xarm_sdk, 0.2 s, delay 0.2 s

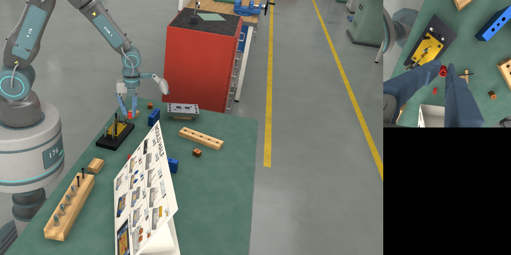R 432 172 124, 3 0 -100, 94 34 3, 15. Base. Camera 906 -1093 924, -14 83 -53, 97 23 11
arm.set_servo_cartesian([432.5, 172.2, 124.1, 178.2, 0.5, 110.1])
arm.set_gripper_position(144)
base.move(0.0, 0.0, 0.0)

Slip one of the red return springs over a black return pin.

arm.set_servo_cartesian([365.4, 196.9, 140.5, 178.4, 0.1, 88.8])
arm.set_gripper_position(0)
base.move(0.1, 0.1, 0.0)
